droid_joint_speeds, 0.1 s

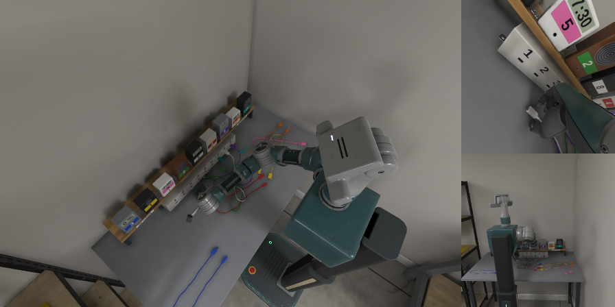R joints 53 5 -92 79 16 -91 86, 511 82 19, -3 -24 -97, 99 -14 1, 16, tips 15 25 124, 15 69 126, 6 44 74, -10 40 66, -21 39 60. Torso joints 809. Base. Camera 120 353 1119, 34 -44 -83, -79 -61 0

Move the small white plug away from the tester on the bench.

[-0.02, -0.02, -0.01, -0.05, -0.02, 0.03, 0.01, 0.88, 0.000, 0.046, 0.000, 0.001, -0.047, 0.000, 0.000, 0.000, 0.000, 0.000, 0.000, 0.000, 0.000, 0.000, 0.000, 0.000, 0.000, 0.000, 0.00]
